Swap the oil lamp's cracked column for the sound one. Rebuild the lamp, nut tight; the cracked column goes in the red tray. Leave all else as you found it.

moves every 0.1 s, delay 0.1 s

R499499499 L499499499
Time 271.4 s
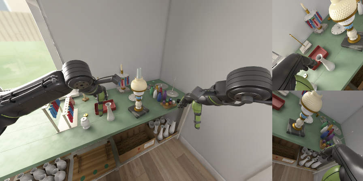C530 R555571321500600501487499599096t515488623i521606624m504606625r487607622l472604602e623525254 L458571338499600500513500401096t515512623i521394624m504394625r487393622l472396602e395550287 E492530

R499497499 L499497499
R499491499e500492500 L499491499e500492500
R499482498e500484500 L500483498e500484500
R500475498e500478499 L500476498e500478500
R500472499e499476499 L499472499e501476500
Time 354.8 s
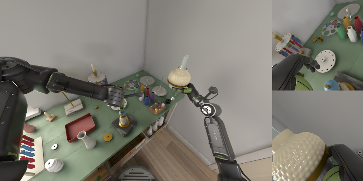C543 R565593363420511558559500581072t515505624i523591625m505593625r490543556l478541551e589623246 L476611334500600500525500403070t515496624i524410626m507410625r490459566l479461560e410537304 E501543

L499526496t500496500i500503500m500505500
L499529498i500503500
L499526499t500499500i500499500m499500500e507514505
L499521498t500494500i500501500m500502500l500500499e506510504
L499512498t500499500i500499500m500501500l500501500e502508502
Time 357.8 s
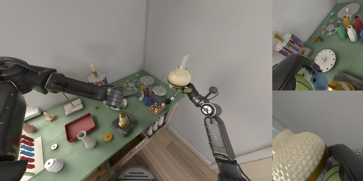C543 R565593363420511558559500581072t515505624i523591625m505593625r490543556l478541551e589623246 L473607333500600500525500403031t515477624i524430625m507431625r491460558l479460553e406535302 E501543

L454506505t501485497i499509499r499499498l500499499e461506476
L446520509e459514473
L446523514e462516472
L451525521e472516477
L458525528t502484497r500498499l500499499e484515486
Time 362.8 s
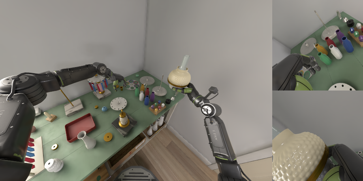C543 R566593362420511558559500581072t515505624i523591625m505593625r490543556l478541551e590623246 L471612379500600499420500441061t515491625i524415625m506415625r490460566l479461559e408553305 E501543

L517497482501533500500
L513497477501533499500e512508505
L509497471501532499500
L505496466501532500500
L501496460500533500500
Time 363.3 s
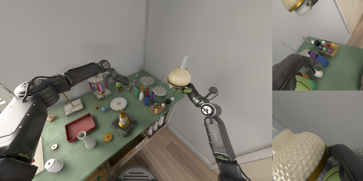C543 R566594362420511558559500581072t515505624i523591625m505593625r490543556l478541551e590623246 L478612366500600500400500497061t515491625i524415625m506415625r490460566l479461559e412558307 E501543

L498497456500533500500
L496497453500532500500e493501497
L495497452500532500500e493498497
L494496453500531500500e493497497
L495497458500528500500
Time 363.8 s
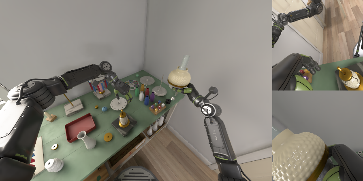C543 R566593362420511558559500581072t515505624i523591625m505593625r490543556l478541551e590623246 L477610343501600501415500553061t515491625i524415625m506415625r490460566l479461559e408557305 E501543

L495498467499522501500
L496498478500514501500
L498499488500507500500
hold
hold
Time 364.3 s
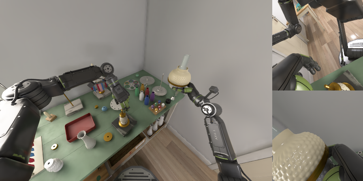C543 R566593363420511558559500581072t515505624i523591625m505593625r490543556l478541551e590622246 L476609333501600500430500572061t515491625i524415625m506415625r490460566l479461559e406557304 E501543

L499513500t500498500i500502500m501502500
L498528500t500497500
L498536500t500491500i500504500m500504500r500500498l500500498
L499535500t500497500i500501500m500502500r500500499l501500500e506514501
L499532499t500501500r500500501l500500501
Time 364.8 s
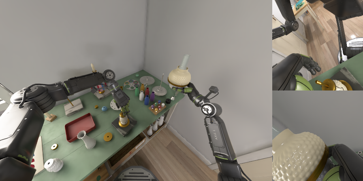C543 R566593362420511558559500581072t515505624i523591625m505593625r490543556l478541551e590623246 L476621334501600500430501572053t515486625i524418625m506418625r490460565l479461558e407563304 E501543

L499525498m500499500r500500501
L499514498
hold
hold
hold
Lt500495500i500505500m500505500
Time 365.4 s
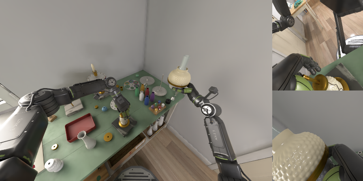C543 R566593362420511558559500581072t515505624i523591625m505593625r490543556l478541551e590623246 L476631334500600500430500572056t515488625i524418625m506417625r490460566l478461560e409568304 E501543

hold
Lt500495500i500505500m500505500
Lt500496500i500505500m500505500
Lt500496500i500505500m500505500
Lt500496500i500505500m500505500
